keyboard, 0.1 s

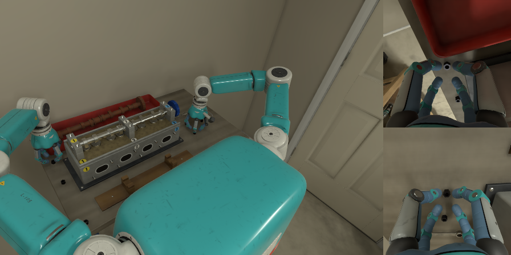R 102 696 835, 0 100 0, -99 0 14, 29, tips 0 -21 123, 20 0 123, 0 21 123, -21 0 123. L -424 698 597, 0 100 0, 37 0 93, 29, tips 0 21 123, 21 0 123, 0 -21 123, -21 0 123. Base. Camera 732, 8 64 76, 99 -12 0

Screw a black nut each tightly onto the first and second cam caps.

R> f4 x11 L> f5 x9
